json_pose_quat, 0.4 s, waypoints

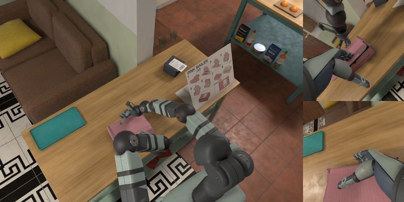R 658 6 915, -3 85 -53, 73 -35 -59, 81, tips 13 -10 103, 18 90 104, 3 90 105, -10 90 102. L 445 -47 956, 6 -8 -99, -100 0 -6, 81, tips 13 10 103, 18 -89 104, 3 -90 105, -10 -90 102. Base. Camera 34 254 2120, 45 -33 -83, -53 -84 5
{"right": {"position": [0.658, 0.006, 0.915], "rotation": [0.449, -0.801, -0.353, -0.177], "gripper": 0.081, "thumb": [0.013, -0.010, 0.103], "index": [0.018, 0.090, 0.104], "middle": [0.003, 0.090, 0.105], "ring": [-0.010, 0.090, 0.102]}, "left": {"position": [0.445, -0.047, 0.956], "rotation": [0.007, 0.704, -0.708, 0.050], "gripper": 0.081, "thumb": [0.013, 0.010, 0.103], "index": [0.018, -0.089, 0.104], "middle": [0.003, -0.090, 0.105], "ring": [-0.010, -0.090, 0.102]}, "base": [0.000, 0.000, 0.000]}

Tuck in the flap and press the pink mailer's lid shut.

{"right": {"position": [0.658, 0.007, 0.915], "rotation": [0.450, -0.801, -0.353, -0.177], "thumb": [0.012, -0.010, 0.103]}, "left": {"position": [0.435, -0.047, 0.900], "rotation": [0.030, 0.706, -0.707, 0.027], "thumb": [0.013, 0.010, 0.104], "index": [0.018, -0.089, 0.105], "middle": [0.004, -0.088, 0.106]}}
